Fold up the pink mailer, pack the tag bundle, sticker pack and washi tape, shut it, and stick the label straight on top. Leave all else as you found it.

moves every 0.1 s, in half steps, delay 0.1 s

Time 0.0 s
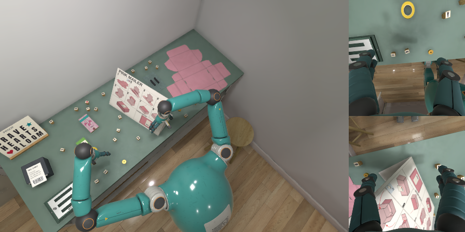C565 R516789368500600500417500444126t500425646i512574647m488574647e585743394 L429786309500600500583500556126t500575645i512426647m488426647e437756239

hold
R500494500e497508505 L500494500
R500482500e489516510 L500482498e498492502
R500470500e486514512 L500468498e496484503
R500456498502500500500e485502508 L500456500500500502500e497474505
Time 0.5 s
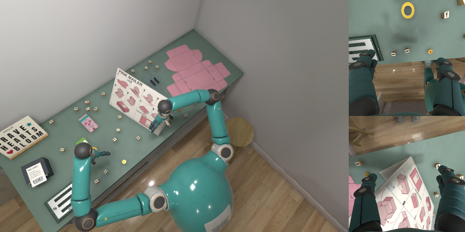C565 R516786367499600500417500444126t500425646i512574647m488574647e584745395 L429783308500600501583500556126t500575645i512426647m488426647e437755240

R500446498e484492502 L500446500e497468508
R500452500e488486500 L502450500e499468506
R500460502500500500500e494482499 L502458500e500468502
R502466500e496480499 L500464500502500500500e500468500
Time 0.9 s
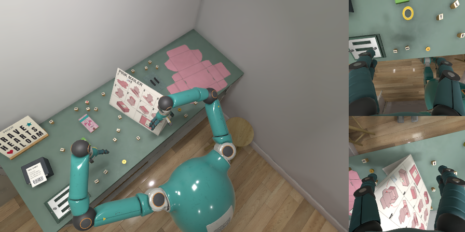C565 R516775367499600501417500444126t500425646i512574647m488574647e581743396 L430772308499600501583500556126t500575645i512426647m488426647e436749241

R500460500e495476497 L500460500e500466500
R500456498e495474495 L500458500500500500500e500464502
R500462498e497474494 L500462500e500464502
R500462502e497476494 L500462500e500466502
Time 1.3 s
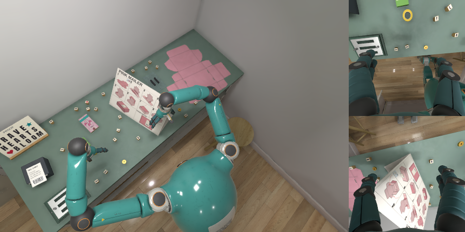C565 R516766367499600501417500444126t500425646i512574647m488574647e580738395 L430763308499600502583500556126t500575645i512426647m488426647e436741241

R500462500e495480495 L500462500e501468504
R498472500e495488495 L498472500e500470502
R498488502e497496496 L498488502498500498500e502472498
R498502502e496506499 L499500504
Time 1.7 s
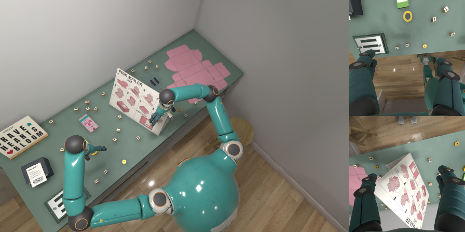C565 R516759367499600501417500444126t500425646i512574647m488574647e579734394 L429756308499600501583500556126t500575645i512426647m488426647e436734242

L498506502
hold
R500494500500500500500
hold
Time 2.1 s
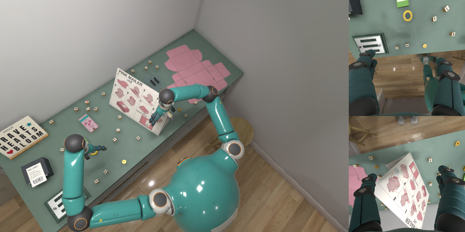C565 R516760368500600501417500444126t500425646i512574647m488574647e578735394 L429757309500600500583500556126t500575645i512426647m488426647e436732242

hold
hold
hold
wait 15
R523500507e525492509 L511498509t500492500i500508500m500508500
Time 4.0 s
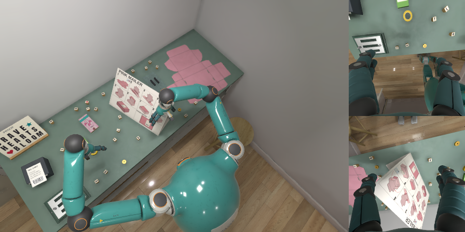C565 R516760368500600501417500444126t500425646i512574647m488574647e578734394 L429756309500600500583500556126t500575645i512426647m488426647e436732242

R546500514e555484517 L521498517500498500500t500488500i500512500m500512500
R566498521e577472518 L534496528t500489500i500511500m500511500
R576498524e593466515 L541496535500498500500t500491500i500511500m500511500
R580500525e600468508 L546498538500496500500t500493500i500511500m500511500e499490535
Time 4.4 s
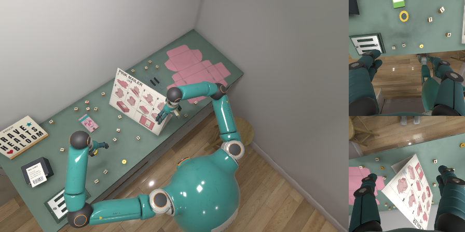C565 R527759371499600501417500444126t500425646i512574647m488574647e589731396 L435756313500600500582500557108t500563646i512438647m488438647e436732245

R580502525498504500500t500504500i500496500m500496500e603468502 L548498542t500494500i500511500m500511500e504478532
R584506527498520500500t500512500i500488500m500488500e614468492 L550496543502496498500t500494500i500511500m500511500e505476534
R589514530496538503500e616486490 L550496541t500494500i500511497m500511497e505482538
R583522533495554505500t500510499i500490499m500490499e611506489 L550496543502496500500t500493500i500511493m500511493e506484542
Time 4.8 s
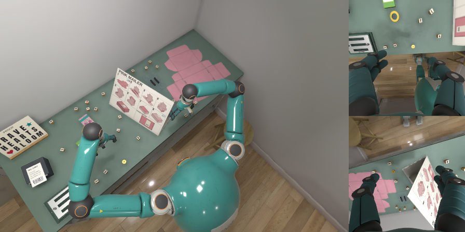C565 R546760377499600500412499453115t500433646i512565647m488565647e612724397 L445755322501600501580499560086t500555646i512452647m488452647e436728253

R571532533492564503500t500507500i500489500m500489500e597516485 L550498543500496500500t500492500i500512487m500512487e506484542
R559534534490568503500t500506500i500489500m500489500 L550496543t500491497i500512487m500512487e510480543
R550534538492568503500t500506500i500488500m500488500 L548496542500496498500t500491494i500511491m500511491
R542536541492568501500t500506500i500489498m500489498 L550496541t500491490i500510496m500510496
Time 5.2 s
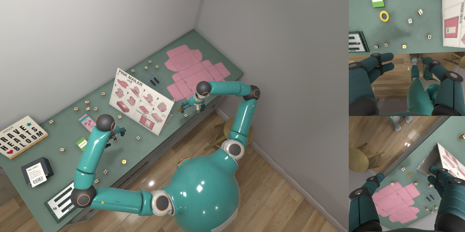C565 R561768385494600496400494500093t500442646i512552647m488552647e635726394 L457755332500600501579499561060t500545645i512468633m488468633e438724263

R534536542490568499500t500507499i500488493m500488493 L550496543502496500500t500489487i500508498m500508498
R528534545490568499500t500508500i500487488m500487488 L550496543502496500500t500489489e515488548
R523534547492568499500t500509498i500488486m500488486 L550496541t500491494i500503500m500503500e522472541
R517534552492568497500t500509495i500489491m500489491 L550496541502496498500t500494498
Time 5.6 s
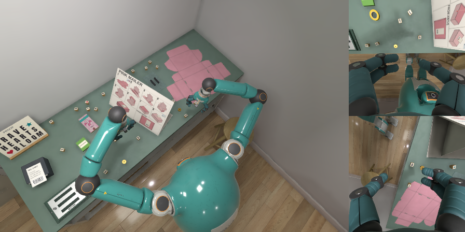C565 R568775394491599492414496551067t500451645i512535638m488535638e646730390 L468754341501600501577499564037t500531631i512477630m488477630e441722274

R513534553492568497500t500509491i500490495m500490495 L548496542t500495499
R508534557491568495500t500510488i500492499m500492499 L548498544500496500500t500495500
R504532560491568495500t500511489 L548496544500496500500
R501532564493568493500t500509493i500497500m500497500 L550498543
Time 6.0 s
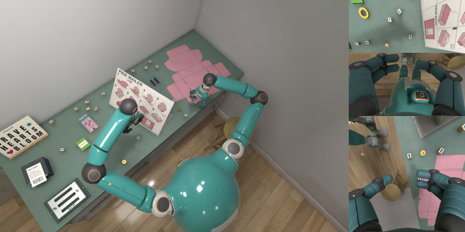C565 R570783407489599490451503587043t500464635i512524631m488524631e648732390 L479753351501600501575498566030t500525629i512478631m488478631e446718285

R497532567493568493500t500507497 L550498541502496500500
R494532572491570493500t500506499 L550496541502496500500e534486544
R490532576491568493500t500505500 L548496544
R487534581493568493500t500504500 L550496543502496498500
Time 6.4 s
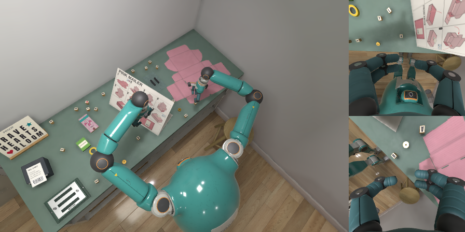C565 R570790422489599489502511599031t500474629i512522631m488522631e644735393 L490752360501600502573498568028t500523630i512478631m488478631e453716295

R484534585493568493500e447514526 L550496543
R480534588491566493500e437514523 L546496540500496500500
R478530588493564495500 L541498535
R482526573495550495500 L534498528502498500500
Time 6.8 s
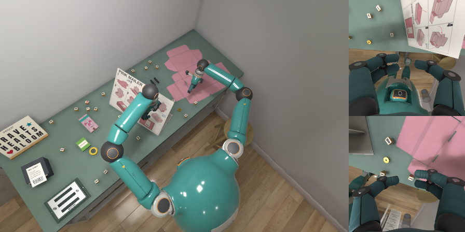C565 R566798441488598487552517584029t500477629i512522631m488522631e631739398 L501751369502600502571497570028t500523630i512478631m488478631e462714305

R485520555495536497500 L525498521
R490508530498518498500 L514498510
R497502508
hold
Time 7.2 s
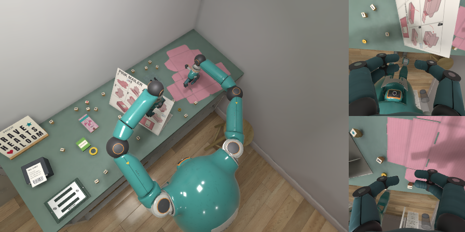C565 R563801451488598487570518569029t500477629i512522631m488522631e619743401 L506751373502600503571497570028t500523630i512478631m488478631e467714310

hold
hold
B503497498
B509492494
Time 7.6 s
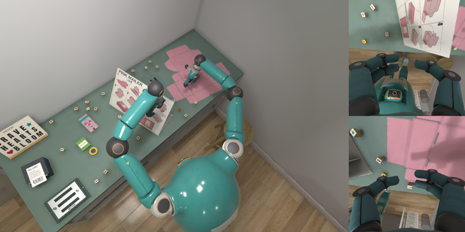C565 R563801451488598487569518570029t500477629i512522631m488522631e619743401 L506751373502600503571496570028t500523630i512478631m488478631e467714310

B516486491
B522480487
B526476484
B531472481
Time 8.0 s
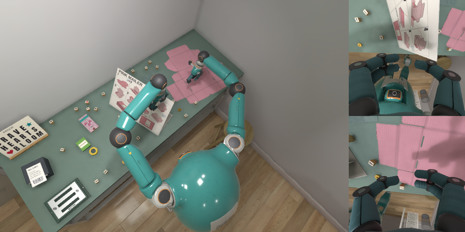C565 R571801461487598488572517568029t500477629i512522631m488522631e624743408 L510751385502600503573496568028t500523630i512478631m488478631e469714321

B534468479
B537466477
B538464476
B539464475
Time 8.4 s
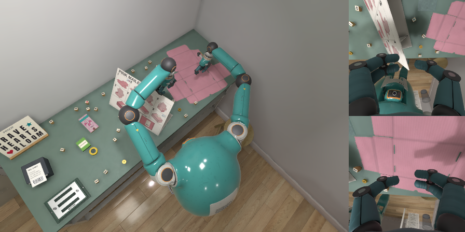C565 R587801482487598489576518563029t500477629i512522631m488522631e636743425 L522751410502600503578496563028t500523630i512478631m488478631e475714347

B538464475
B536466477
B534468479
B531472481
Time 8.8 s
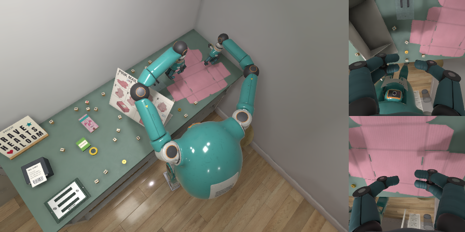C565 R606801503486598490580518557029t500477629i512522631m488522631e651743442 L536751436503600502582497557028t500523630i512478631m488478631e485714378

B527476483
B521480486
B516485490
L499498496 B510491494
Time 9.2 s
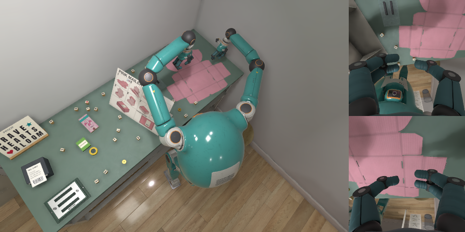C565 R620801516485598490583518553029t500477629i512522631m488522631e663743454 L546751453503600502585497553028t500523630i512478631m488478631e494714398

hold
hold
hold
hold
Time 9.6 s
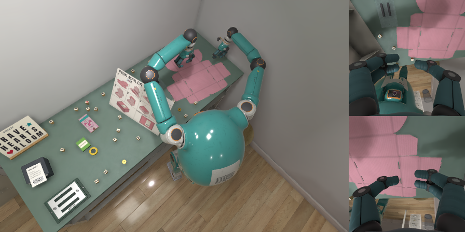C565 R622801518485598490583518552029t500477629i512522631m488522631e665743457 L548751455503600502585496552028t500523630i512478631m488478631e496714403

hold
R500502502
hold
hold
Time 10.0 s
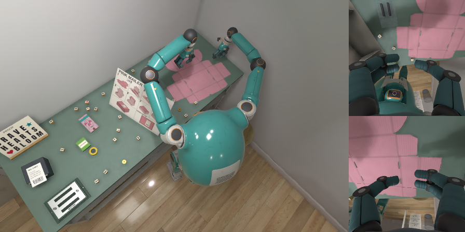C565 R622801518485598490583518552029t500477629i512522631m488522631e665743457 L548751455503600502585496552028t500523630i512478631m488478631e495714402

Le501490494
Le506470485
Le509458477
Le513454474
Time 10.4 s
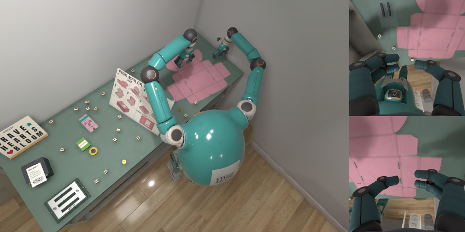C565 R622801518485598490583518552029t500477629i512522631m488522631e665743457 L548751455503600502585497552028t500523630i512478631m488478631e496711401

Le517458475
Le521458475
Le523460477
Le525460476
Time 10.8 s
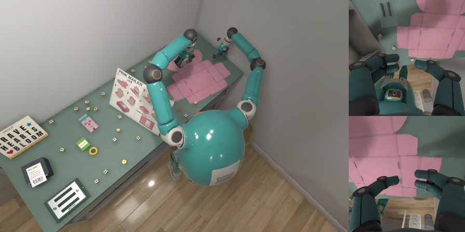C565 R622801518485598490583518552029t500477629i512522631m488522631e665744457 L548751455503600502585497552028t500523630i512478631m488478631e500701395

Le527464478
L500502500e531466479
Le535466479
Le537468479
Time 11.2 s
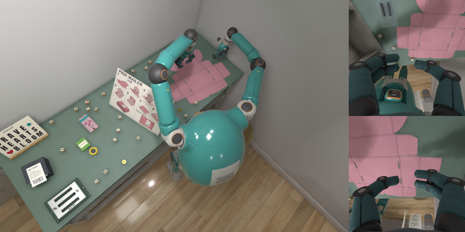C565 R622801518485598490583518552029t500477629i512522631m488522631e665743457 L548751455503600502585497552028t500523630i512478631m488478631e506693391

Le540472480
Le528482486
hold
hold
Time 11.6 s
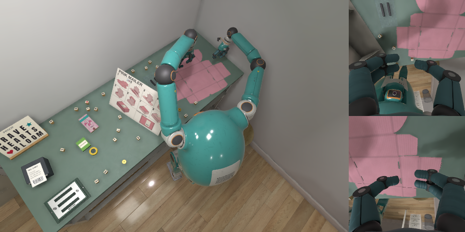C565 R622801518485598490583518552029t500477629i512522631m488522631e665743457 L548751455503600503585496552028t500523630i512478631m488478631e514687387

hold
hold
Re502518502
Re504530501
Re502528502
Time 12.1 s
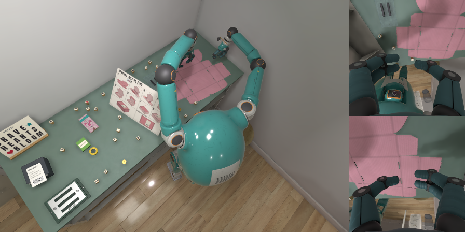C565 R621801518485598491583518552029t500477629i512522631m488522631e665745457 L548751455503600503585496552028t500523630i512478631m488478631e514687386

Re500524502
Re498526502
R500500500e498524502
Re500514500
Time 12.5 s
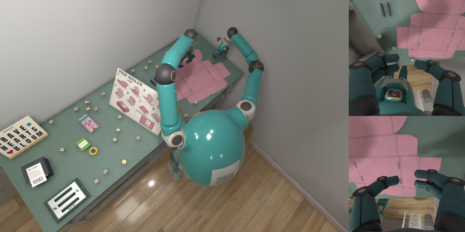C565 R622801518485598490583518552029t500477629i512522631m488522631e665751457 L548751455503600502585497552028t500523630i512478631m488478631e514687387

hold
hold
hold
hold
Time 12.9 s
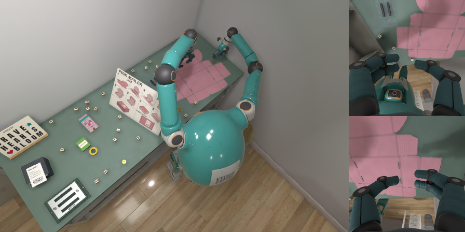C565 R622801518485598490583518552029t500477629i512522631m488522631e665753457 L548751455503600503585496552028t500523630i512478631m488478631e514687386

R501502504 L497522506500500498500
R501506506 L496546515e475524522
R499512508 L495568523501500496500e459544536
R497516510 L492582529503500495500e455554541
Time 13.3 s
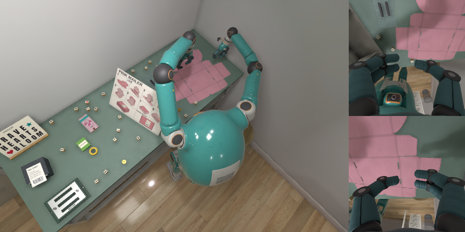C565 R622802518485598490583518552029t500477629i512522631m488522631e665753458 L547758457504600503585496552028t500523630i512478631m488478631e511690389

R497520510 L492594531503500495500e467554539
R498518514 L494592531503500494500
R498524516 L494596529503498494500
R498526516502500500500 L492592531503498495500
